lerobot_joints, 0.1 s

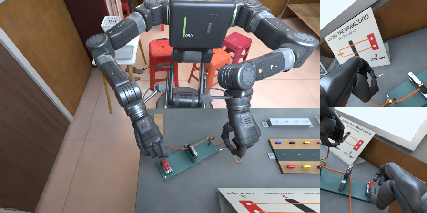R joints 89 39 -81 78 79 -29 19, 698 -114 74, 27 40 -87, 83 36 42, 6, tips 17 32 106, 18 63 108, 6 43 74, -10 40 66, -21 39 59. L joints 103 17 -85 71 54 -86 85, 677 84 101, 9 -9 -99, -87 -49 -4, 0, tips 17 -37 107, 19 -51 108, 7 -45 63, -10 -43 56, -22 -42 51. Torso joints 201. Base. Camera 903 -95 593, -60 -8 -80, -10 99 -2
{"right_j1.pos": 89.4, "right_j2.pos": 39.1, "right_j3.pos": -80.6, "right_j4.pos": 78.3, "right_j5.pos": 79.4, "right_j6.pos": -28.9, "right_j7.pos": 19.2, "right_grip.pos": 7, "right_thumb_x.pos": 17.3, "right_thumb_y.pos": 31.8, "right_thumb_z.pos": 106.3, "right_index_x.pos": 18.0, "right_index_y.pos": 62.6, "right_index_z.pos": 108.0, "right_middle_x.pos": 6.4, "right_middle_y.pos": 43.5, "right_middle_z.pos": 74.2, "right_ring_x.pos": -10.3, "right_ring_y.pos": 40.1, "right_ring_z.pos": 65.7, "right_little_x.pos": -21.2, "right_little_y.pos": 38.8, "right_little_z.pos": 59.5, "left_j1.pos": 102.7, "left_j2.pos": 16.5, "left_j3.pos": -85.5, "left_j4.pos": 71.0, "left_j5.pos": 53.9, "left_j6.pos": -86.2, "left_j7.pos": 85.3, "left_grip.pos": 0, "left_thumb_x.pos": 17.3, "left_thumb_y.pos": -36.8, "left_thumb_z.pos": 106.7, "left_index_x.pos": 19.1, "left_index_y.pos": -51.5, "left_index_z.pos": 108.1, "left_middle_x.pos": 6.7, "left_middle_y.pos": -44.6, "left_middle_z.pos": 63.2, "left_ring_x.pos": -10.4, "left_ring_y.pos": -43.1, "left_ring_z.pos": 56.1, "left_little_x.pos": -21.7, "left_little_y.pos": -41.7, "left_little_z.pos": 51.1, "t1.pos": 201.0, "forward.pos": 0.0, "left.pos": 0.0, "turn_left.pos": 0.0}

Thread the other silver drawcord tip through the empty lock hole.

{"right_j1.pos": 89.2, "right_j2.pos": 36.1, "right_j3.pos": -81.0, "right_j4.pos": 77.0, "right_j5.pos": 77.3, "right_j6.pos": -27.6, "right_j7.pos": 17.1, "right_grip.pos": 7, "right_thumb_x.pos": 17.3, "right_thumb_y.pos": 31.6, "right_thumb_z.pos": 106.3, "right_index_x.pos": 18.0, "right_index_y.pos": 62.5, "right_index_z.pos": 108.0, "right_middle_x.pos": 6.2, "right_middle_y.pos": 43.7, "right_middle_z.pos": 73.6, "right_ring_x.pos": -9.9, "right_ring_y.pos": 39.8, "right_ring_z.pos": 65.4, "right_little_x.pos": -21.6, "right_little_y.pos": 39.3, "right_little_z.pos": 58.6, "left_j1.pos": 100.9, "left_j2.pos": 12.5, "left_j3.pos": -85.3, "left_j4.pos": 69.2, "left_j5.pos": 53.5, "left_j6.pos": -87.9, "left_j7.pos": 89.1, "left_grip.pos": 0, "left_thumb_x.pos": 18.3, "left_thumb_y.pos": -40.8, "left_thumb_z.pos": 104.6, "left_index_x.pos": 20.0, "left_index_y.pos": -47.1, "left_index_z.pos": 105.7, "left_middle_x.pos": 6.6, "left_middle_y.pos": -44.8, "left_middle_z.pos": 63.5, "left_ring_x.pos": -10.3, "left_ring_y.pos": -42.5, "left_ring_z.pos": 56.7, "left_little_x.pos": -21.3, "left_little_y.pos": -41.6, "left_little_z.pos": 51.6, "t1.pos": 201.0, "forward.pos": -0.1, "left.pos": 0.1, "turn_left.pos": 0.0}
